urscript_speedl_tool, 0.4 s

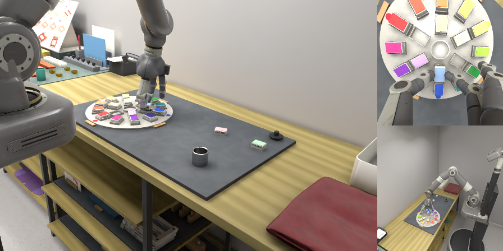R -133 429 1141, -14 98 10, 24 -6 97, 21, tips 0 -24 175, 30 96 176, 0 20 177, -30 94 176. Base. Camera 492, 2 41 91, 100 -4 0

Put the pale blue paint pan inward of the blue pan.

speedl(in_tool([-0.006, -0.003, 0.034, 0.01, -0.02, -0.02]), a=5)
rq_move(244)
set_thumb([0.000, 0.000, 0.000])
set_index([0.000, 0.000, 0.000])
set_middle([0.000, 0.000, 0.000])
set_ring([0.000, 0.000, 0.000])
set_base([0.000, 0.000, 0.000])
